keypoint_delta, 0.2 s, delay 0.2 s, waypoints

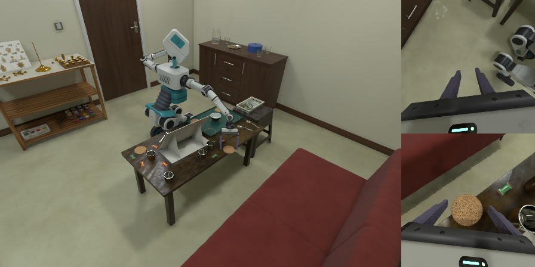R 261 1223 1464, -1 87 -50, -100 0 3, 124. L -279 1026 2637, 26 96 -1, -2 0 -100, 45. Base. Camera 1245, 1 59 81, 100 -2 0

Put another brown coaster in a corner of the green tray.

R500505500500500499500500499 L500500500499500500498500500 B500500500
